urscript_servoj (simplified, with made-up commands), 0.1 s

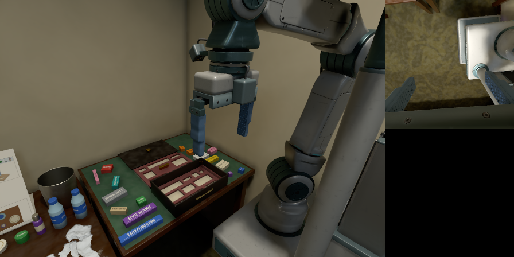R joints -48 -13 28 95 6 97 77, 85 308 471, 0 0 -100, 0 -100 0, 110. Torso joints 448. Base. Camera -131 565 638, 69 -59 -41, -64 -77 2
servoj([-0.8452, -0.2272, 0.4949, 1.6549, 0.1076, 1.6857, 1.3418])
rq_move(0)
set_torso([0.448])
set_base([0.000, 0.000, 0.0000])

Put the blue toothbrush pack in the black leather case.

servoj([-0.8468, -0.2142, 0.4705, 1.6636, 0.0974, 1.6687, 1.2565])
rq_move(19)
set_base([0.000, 0.000, 0.0003])
